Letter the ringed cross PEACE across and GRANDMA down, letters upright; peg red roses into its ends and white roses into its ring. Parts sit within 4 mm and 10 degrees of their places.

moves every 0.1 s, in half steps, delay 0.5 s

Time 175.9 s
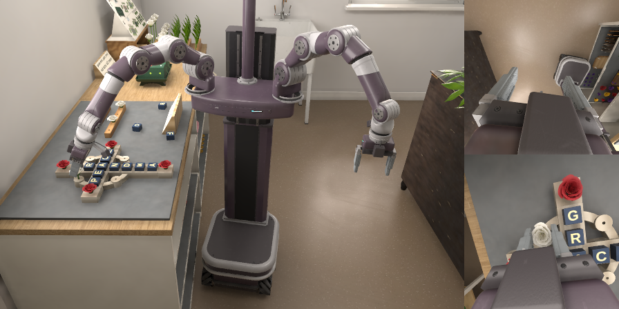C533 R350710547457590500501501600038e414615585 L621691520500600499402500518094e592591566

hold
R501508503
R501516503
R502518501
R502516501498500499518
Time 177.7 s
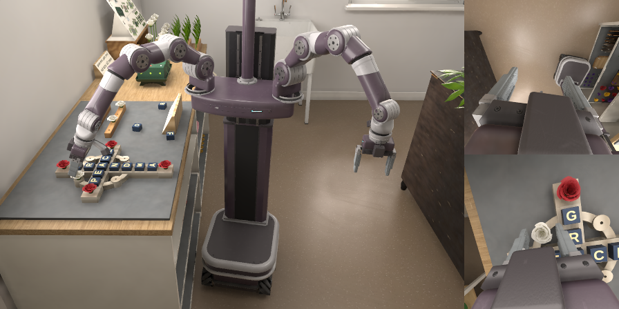C533 R350706548457590499502502600056e415611586 L621691520500600500402500518094e592591566

R482500631501530496500
R482500631503530499500
R480500630503530499500
R480500630503530499500
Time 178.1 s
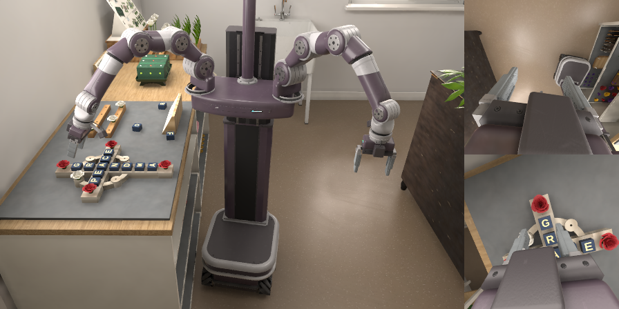C533 R348697566459591504516502599056e414601596 L621691520500600500402500518094e592591566

R480500630502532501500
R482500631504532501500
R482502631504530501500
R483508621503528503500
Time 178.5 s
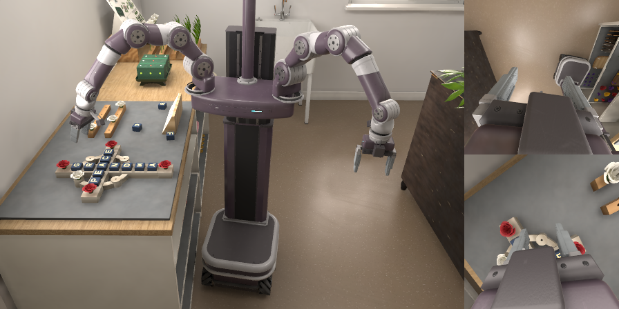C533 R343696593463592513537501593056e411597608 L621691520500600500402500518094e592591566

R483516608503526503500
R488528580504518501500
R493536548504510501500
R499530523
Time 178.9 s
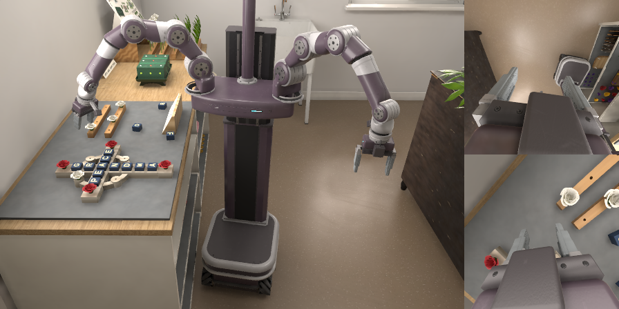C533 R339697621467592522556501583056e407597620 L621691520500600499402500518094e592591566

R499516508501502503500
L502500501
hold
hold
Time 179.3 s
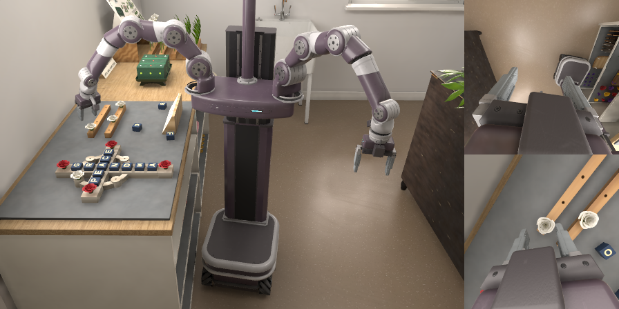C533 R336700643471591529570500572056e403600630 L621691520500600499402500518094e592591566

hold
R500518500
R499536502
R499546502
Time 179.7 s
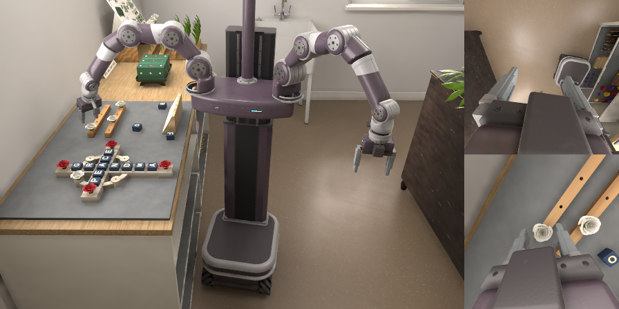C533 R335705645470591530572500570056e402604631 L621691520500600499402501518094e592591566

R499546502500500500497
R502532501
R502512501
R502500501500500500497
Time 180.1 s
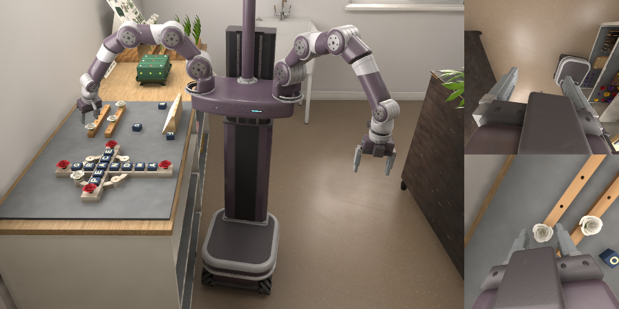C533 R335707645470591530572500570056e401605631 L621691520500600499402500518094e592591566

hold
R499496502500500500497
R499498502
R501498503499500502497
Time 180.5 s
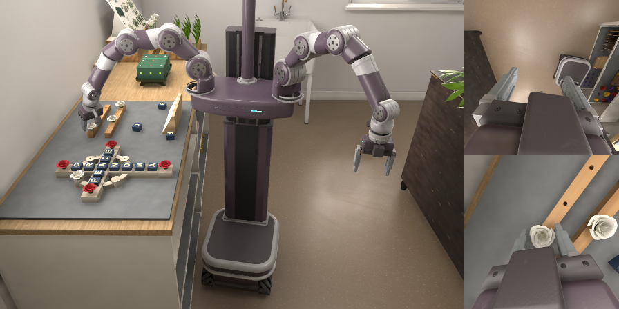C533 R335716645471591531572500570053e399612631 L620691520500600499402501518094e592591566

hold
R502498501498500499497
hold
R502498501500500500500
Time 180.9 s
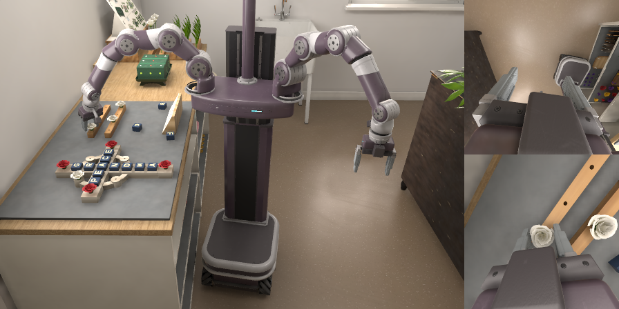C533 R335715645471591531572499570047e399612630 L621691520500600499402500518094e592591566

hold
hold
R499498502500500500497
R501498503500500500496
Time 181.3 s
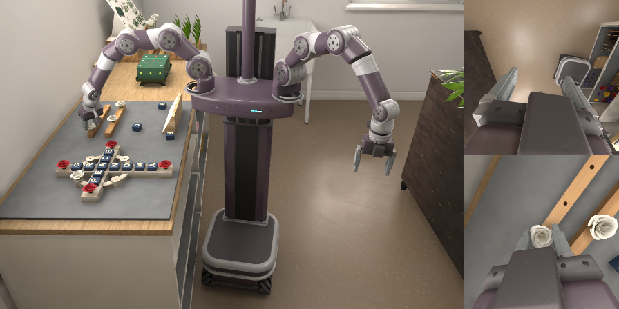C533 R335715645471591530572500570042e399612631 L621691520500600499402500518094e592591566

R501490503
R501474503
R502458501
R502448501
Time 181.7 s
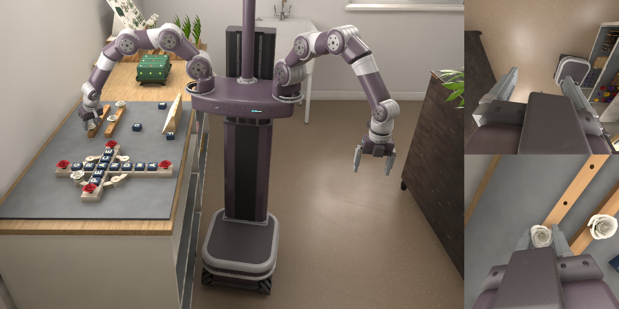C533 R335715645471591530572500570041e399612631 L621691520500600499402501518094e592591566

R504450489
R511466466
R519482437
R526490409e511484447 Le500502500
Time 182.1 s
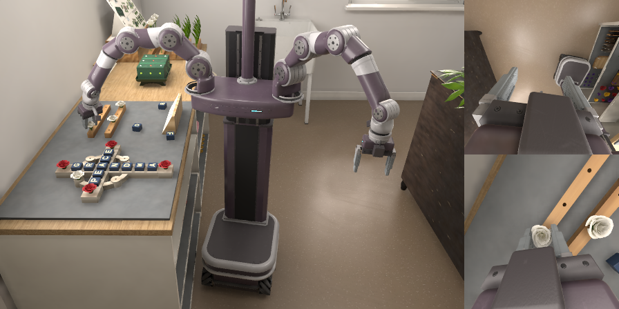C533 R335712645470591530572500570038e399610631 L620691520500600499402501518094e592591566

R531494394
R536496385
R536498384
R534500383
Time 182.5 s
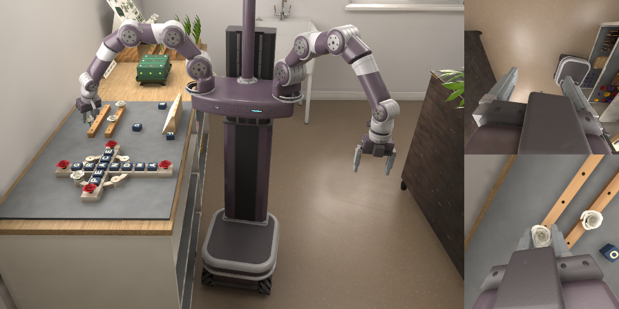C533 R336703640470591530572500570038e403603629 L621691520500600499402501518094e592591566

R533502387
R532504390
R527506406
R520508427
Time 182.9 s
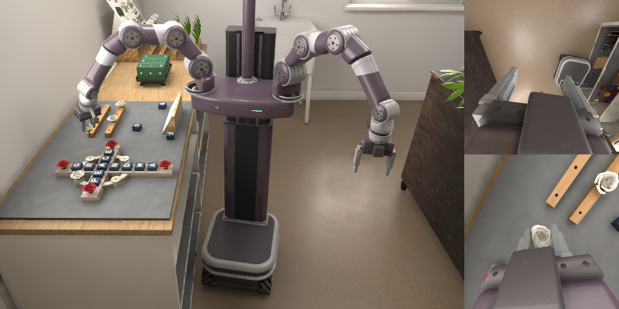C533 R343702617470590531572500570038e406601617 L620691520501600500402501518094e592591566

R513510454
R506510481
R501506498
hold
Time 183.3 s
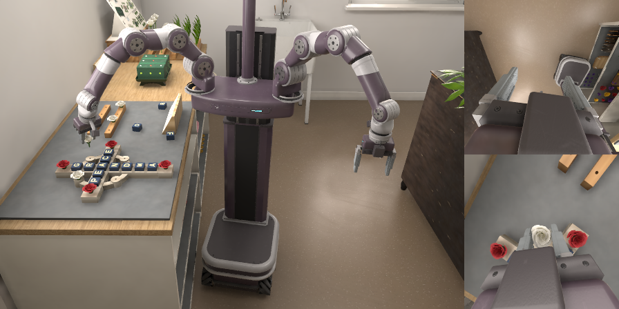C533 R350703593470591531572500570038e410604603 L621691520500600499402501518094e592591566

hold
R501500503
hold
R499502502
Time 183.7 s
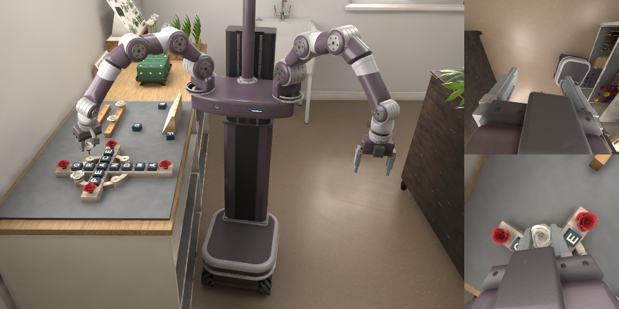C533 R352705584471591530572500570038e412607596 L621691520500600500402500518094e592591566

R499510502501498504500
R499512504
R499506502499500502500
hold
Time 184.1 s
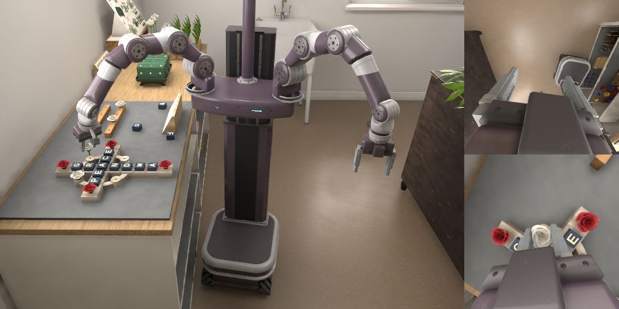C533 R352705584471591530572500570038e411607596 L621691520500600499402500518094e592591566

hold
hold
hold
R501498503
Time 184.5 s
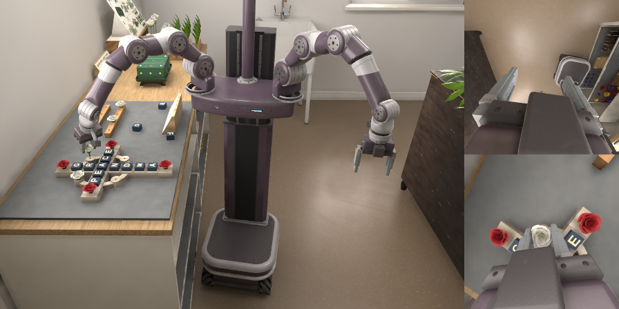C533 R352707584469590530571501570038e411608596 L621691520500600499402500518094e592591566

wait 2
R502502501
R504508501
R501510503
R499508504
R499508504
R501508504
hold
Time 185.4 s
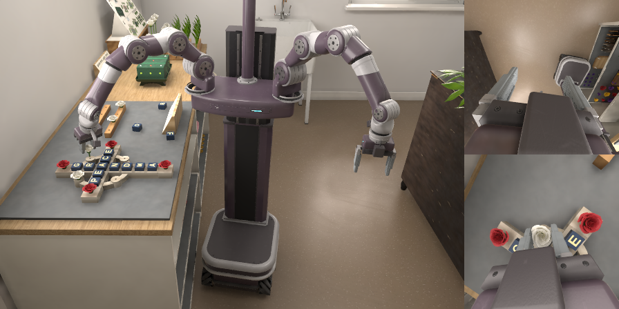C533 R352708584469590530571502570038e411609596 L621691520500600499402500518094e592591566

hold
hold
R502508501
R502516501
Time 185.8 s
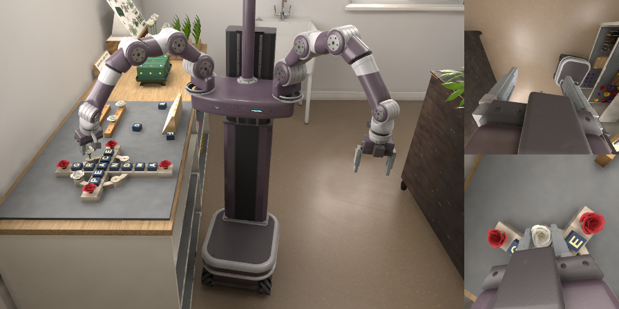C533 R351710584469590530571502570038e411610596 L621691520500600499402500518094e592591566

R500520500
R500516500500500500518
hold
R501500503
hold
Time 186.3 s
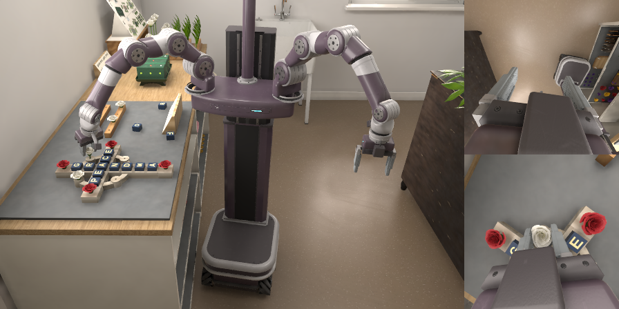C533 R352711584469590530571502570038e411611596 L621691520500600499402500518094e592591566

R499494502
R499476502
R501452503
R503436511500502500500
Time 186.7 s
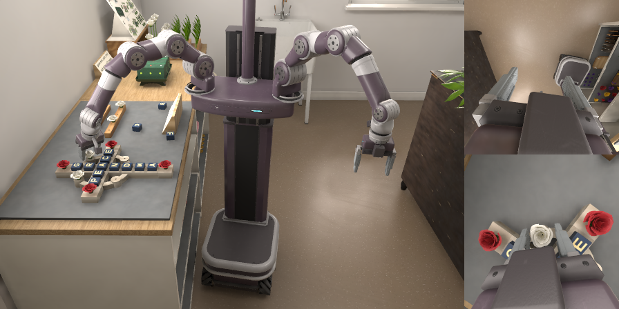C533 R352715584469590530571501570056e410614595 L621691520500600500402500518094e592591566

R502432526500504500500
R502448551498508499500
R504470577498510499500
R507488601501514498500
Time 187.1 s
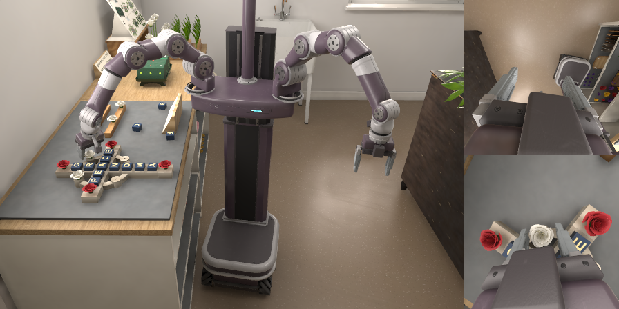C533 R351713584469590530571501570056e410613595 L621691520500600500402500518094e592591566

R507494618501518498500
R507498625501518498500
R507500625501518498500
R507500625501518498500
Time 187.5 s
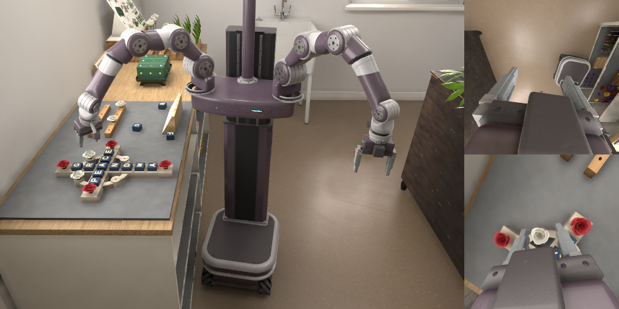C533 R352700590469590530573502568056e413602600 L621691520500600500402500518094e592591566

R507500625501518498500
R507500625503518499500
R509504625503518499500
R507506618502516501500
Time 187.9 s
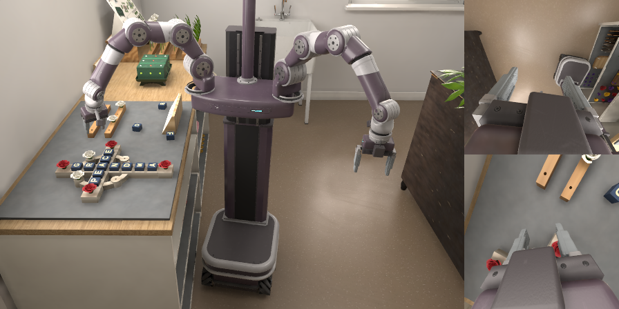C533 R353699613474591533580502560056e412596613 L621691520500600499402500518094e592591566

R507510607502516501500
R505516582502512501500
R502520558502508501500
R501516530
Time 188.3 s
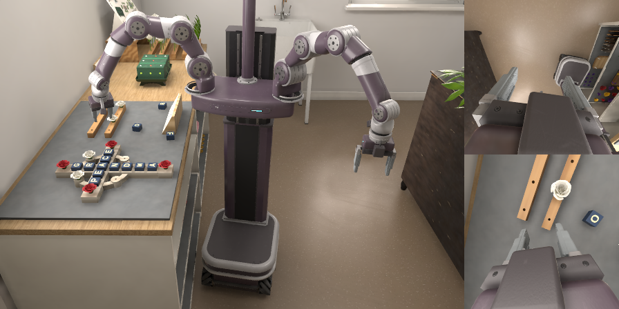C533 R355699640479591536587501549056e411594626 L621691520500600499402500518094e592592566

R501510509
R500504500
hold
hold
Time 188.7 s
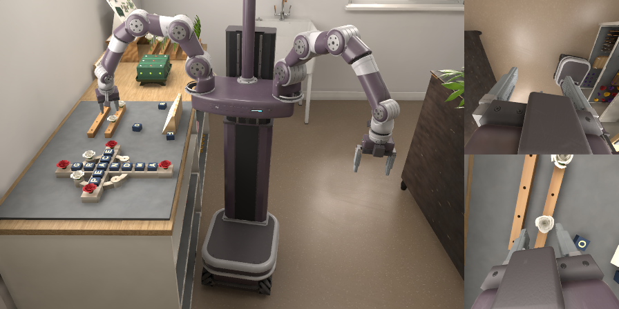C533 R356702662483591538592500539056e410596637 L621691520500600499402500518094e592592566

hold
hold
hold
R502500501
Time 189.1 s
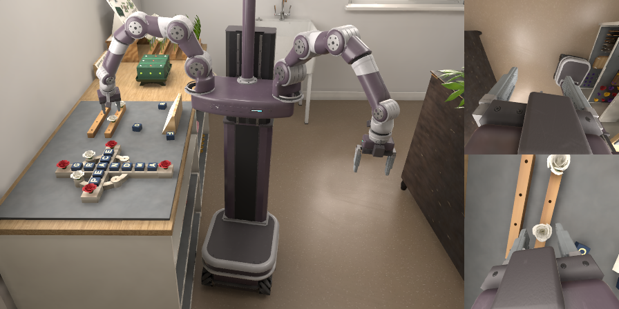C533 R356704665484591539593500537056e409598639 L621691520500600499402500518094e592592566

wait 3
R500518500
R500538500
R500550500
R499546502500500500497
R500530500
R500510500500500500497
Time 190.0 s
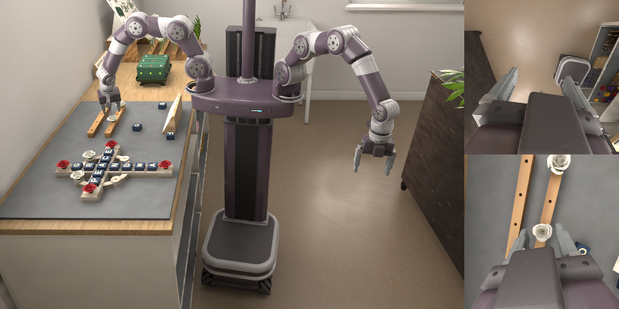C533 R356705665484591539593500537056e409598639 L621691520500600499402500518094e592592566

R502500501
R501498503500500500497
hold
R502500501500500500497
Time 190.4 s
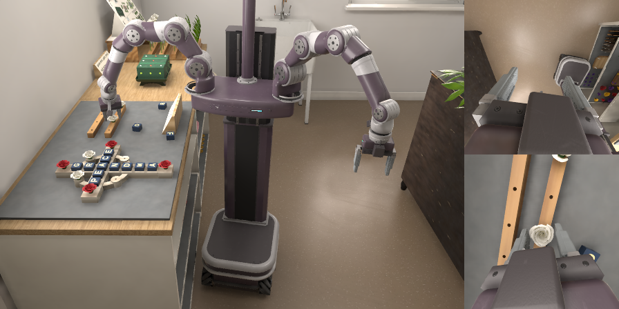C533 R356715665485591539593500537053e406606639 L621691520500600499402500518094e592592566

hold
R500498500500500500497
hold
hold
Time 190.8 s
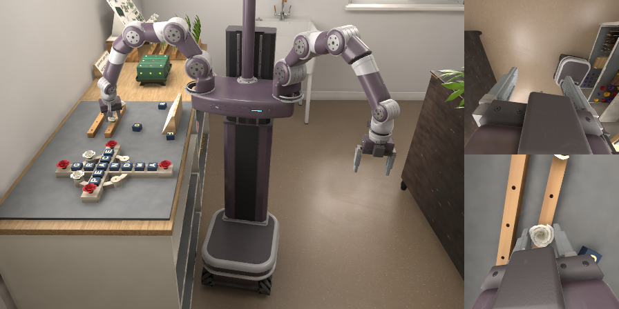C533 R356715665485591539593500537047e405607639 L621691520500600499402500518094e592592566

hold
hold
R501482503499500502497
R501464503499500502496
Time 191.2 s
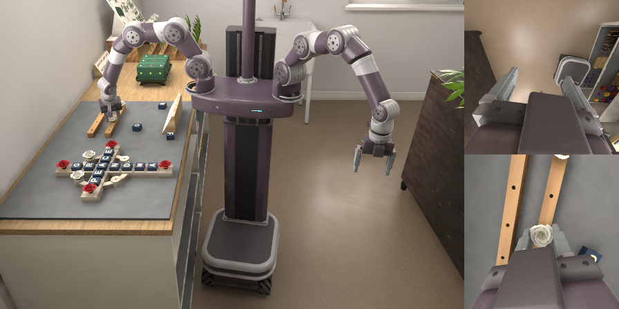C533 R356716665485591539593499537042e405607639 L621691520500600499402500518094e592592566

R502452501
R501448496
R510458476
R521474450e512472470 Le500502500
R531488424
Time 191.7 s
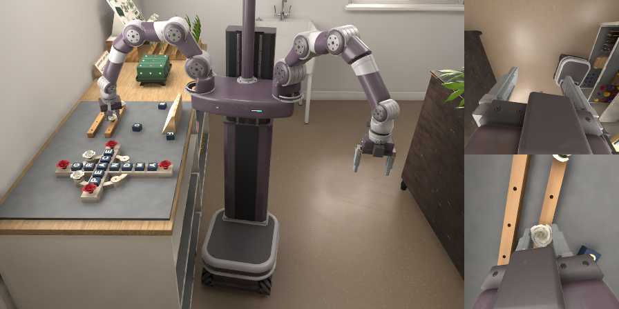C533 R356713665484591539593500537039e406606639 L620691520500600499402501518094e592592566

R539494408501500498500
R543496396
R544496392
R545498390
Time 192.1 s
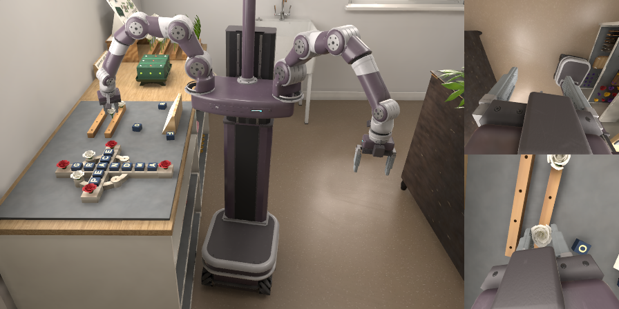C533 R357704661484591539593501537038e409598638 L621691520500600499402501518094e592591566

R546500391
R545502389
R545502390
R545502390
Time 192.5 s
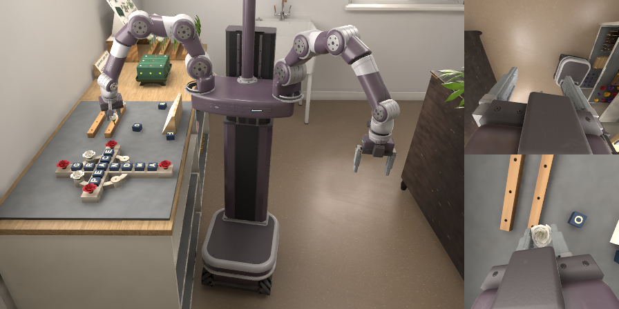C533 R365702641484590540593500537038e413594627 L621691520500600499402501518094e592592566

R542502392500500500500
R541504396
R538506405
R531508424
